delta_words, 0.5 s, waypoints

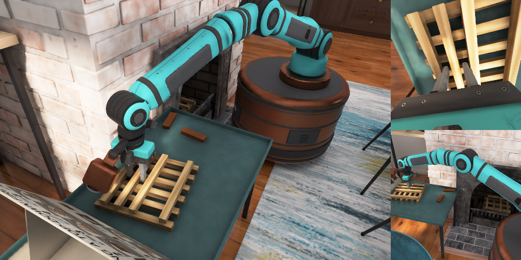R -155 602 574, 0 100 0, 95 0 -31, 33. Base. Camera 1100, 2 60 80, 100 -3 0

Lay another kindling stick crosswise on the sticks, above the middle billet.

R down 11 tipaway 0 close 23 B500500500
